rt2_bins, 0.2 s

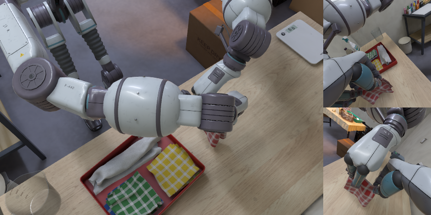R 850 161 1013, -1 1 -100, -12 99 1, 0, tips 22 47 154, 28 65 155, 6 61 154. L 762 148 1012, -1 0 -100, -13 99 0, 0, tips 21 -46 154, 30 -63 155, 5 -60 153. Base. Camera 1067 -233 1790, -41 29 -87, 58 81 0

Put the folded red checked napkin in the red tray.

0 136 111 127 127 128 129 254 128 128 128 128 128 128 128 128 128 136 111 127 129 128 129 255 128 128 128 128 128 128 128 128 128 128 128 128
